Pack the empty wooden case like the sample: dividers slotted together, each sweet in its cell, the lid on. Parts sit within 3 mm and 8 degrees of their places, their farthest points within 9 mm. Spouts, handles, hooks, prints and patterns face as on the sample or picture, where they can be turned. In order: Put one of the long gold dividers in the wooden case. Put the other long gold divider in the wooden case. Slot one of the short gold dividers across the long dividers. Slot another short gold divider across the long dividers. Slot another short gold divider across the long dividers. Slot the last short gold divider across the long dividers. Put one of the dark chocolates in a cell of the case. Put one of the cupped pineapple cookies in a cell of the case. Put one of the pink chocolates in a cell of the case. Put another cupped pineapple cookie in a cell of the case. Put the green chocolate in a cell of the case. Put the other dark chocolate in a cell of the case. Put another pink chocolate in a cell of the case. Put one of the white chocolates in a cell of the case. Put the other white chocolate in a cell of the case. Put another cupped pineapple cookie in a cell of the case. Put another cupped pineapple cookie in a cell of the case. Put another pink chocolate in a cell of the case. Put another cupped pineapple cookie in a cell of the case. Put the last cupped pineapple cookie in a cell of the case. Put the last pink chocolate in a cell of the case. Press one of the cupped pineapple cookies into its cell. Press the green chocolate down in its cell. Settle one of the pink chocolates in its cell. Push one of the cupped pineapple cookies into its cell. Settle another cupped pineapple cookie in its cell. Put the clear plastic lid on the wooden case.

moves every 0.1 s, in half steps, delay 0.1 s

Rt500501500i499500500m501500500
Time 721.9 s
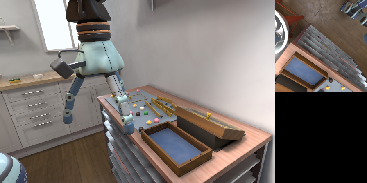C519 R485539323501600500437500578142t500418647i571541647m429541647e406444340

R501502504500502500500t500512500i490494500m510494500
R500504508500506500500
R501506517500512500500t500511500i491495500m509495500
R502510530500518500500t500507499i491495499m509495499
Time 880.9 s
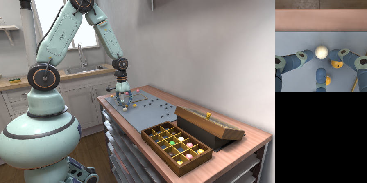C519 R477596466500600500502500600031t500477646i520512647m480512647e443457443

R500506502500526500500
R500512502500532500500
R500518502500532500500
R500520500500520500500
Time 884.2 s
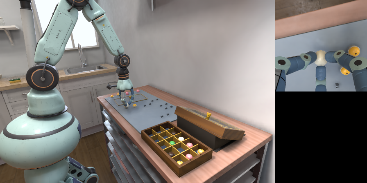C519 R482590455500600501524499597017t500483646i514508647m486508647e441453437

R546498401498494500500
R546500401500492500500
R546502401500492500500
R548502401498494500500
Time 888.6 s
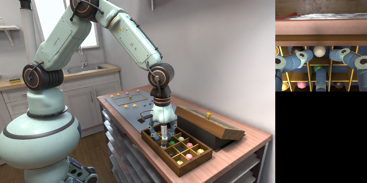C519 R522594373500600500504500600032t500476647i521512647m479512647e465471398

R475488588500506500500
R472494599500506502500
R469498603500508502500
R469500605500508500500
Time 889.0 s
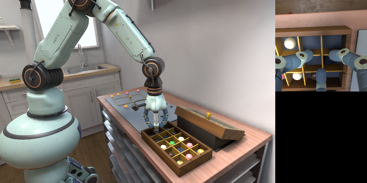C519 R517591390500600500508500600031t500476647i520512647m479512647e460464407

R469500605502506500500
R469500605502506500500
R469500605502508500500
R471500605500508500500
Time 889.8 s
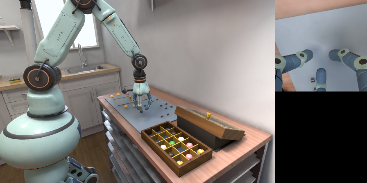C519 R502591440501600499520500598031t500476647i520511647m480512647e451458431

R469500607502506500500
R471502603502506500500
R472504599500506500500
R475512588500506502500
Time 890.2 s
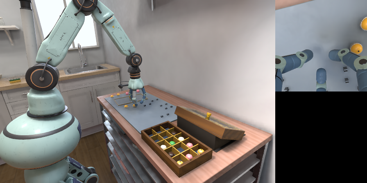C519 R496591463501600499525500597031t500476647i520511647m480512647e448459441

R481518570502504500500
R489520541502502500500
R494520519
R499512506
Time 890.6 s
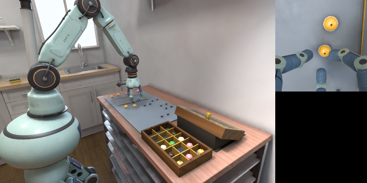C519 R492595477500600499528501596031t500476647i520511647m480512647e449463448

hold
hold
hold
R500506500
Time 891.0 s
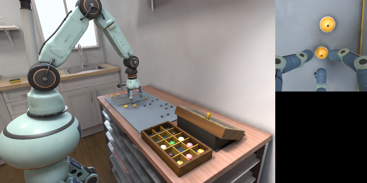C519 R492596477500600500528500596031t500476647i520511647m480512647e449463448

R500514502
R500522502
R500524500
R500520500
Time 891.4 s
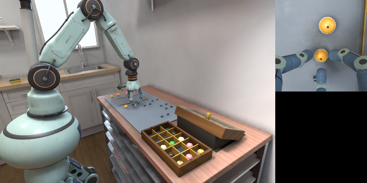C519 R492600477500600500528500596031t500476647i520511647m480512647e451466449

R500514500
hold
hold
hold
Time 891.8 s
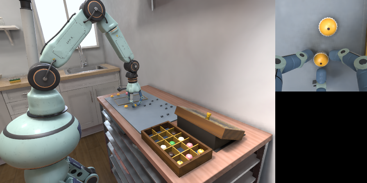C519 R492602477500600500528500596031t500476647i520511647m480512647e452467450

Rt500506500i495497500m504497500
hold
Rt500506500i495497500m505497500
Rt500506500i494497500m505497500
Rt500501500i499499500m505497500
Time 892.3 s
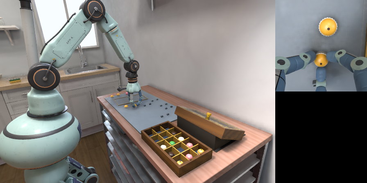C519 R492602477500600500528500596021t500482647i516509648m484509647e452467450

Rt500503499i496498498m503498499
Rt500506497i492495495m507496496
Rt500507496i491495495m507496495
Rt500506497i493496496m506497496
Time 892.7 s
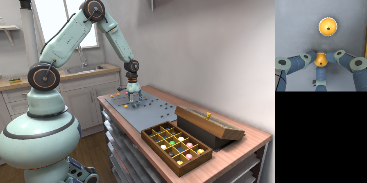C519 R492602477500600500528500596019t500483647i515509647m485509647e452467450

Ri494496497
Rt500505498
hold
hold
hold
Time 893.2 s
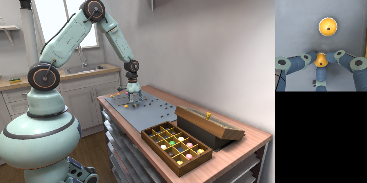C519 R492602477500600500528500596019t500483647i515509647m484509646e452467450

R500494500i493495497
R500484500m507496497
R500470496t500506497i493495496
R506456487i492495496
R514454467
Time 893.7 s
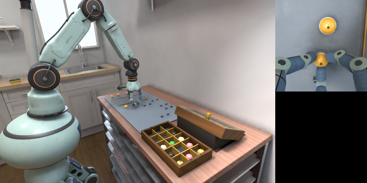C519 R492598477500600500528500596019t500483647i515509647m485509646e450464448

R525462441
R534474418
R540488402
R541496398m508495497
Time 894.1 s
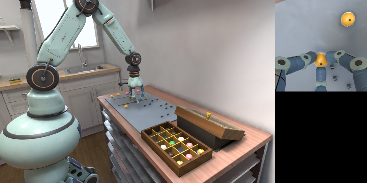C519 R498590462500600500528500596019t500483646i515509647m484509646e449459438

R543500396t500507497i491494495m508495496
R543500398500502500500
R543502398
R543500400
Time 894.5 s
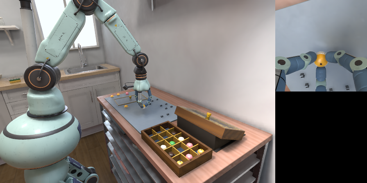C519 R507589439500600501529499596018t500483646i514508647m485509646e454460428

R543500400
R543500398
R543500396
R541502396
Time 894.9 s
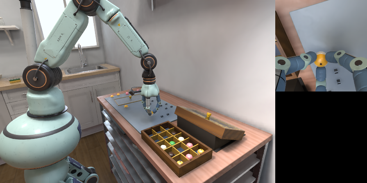C519 R517589417500600501529499596018t500483646i514508647m485509646e459463418

R543500398
R543500396
R543500398
R543502398500502500500
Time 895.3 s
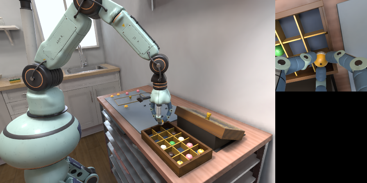C519 R526589394500600500528500596018t500483646i514508647m485509646e465469407

R543502400
R540504406
R532508421
R523514442
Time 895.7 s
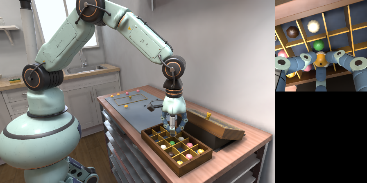C519 R534590375499600501529499596018t500483646i514508647m485509646e469475398

R514516467
R506512485
R502506496
hold
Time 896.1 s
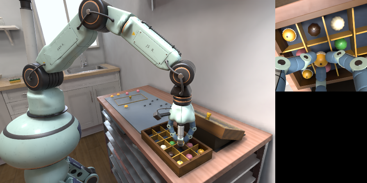C519 R538593366499600501529500596018t500483646i514508647m485509646e472481393

hold
hold
R502510500
R502520502
